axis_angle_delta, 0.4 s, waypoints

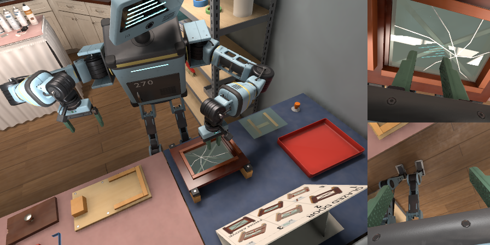R 358 -297 278, 1 0 -100, 0 -100 0, 110. L 480 205 135, 0 0 -100, 23 -97 0, 34. Base. Camera 1036 62 904, -68 4 -73, 18 98 -11

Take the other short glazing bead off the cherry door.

right position: 0.0 0.0 0.0
left position: 2.8 -12.2 -1.4; rotation: -0.31 -0.88 0.36 0.1
base: 0.0 0.0 0.0
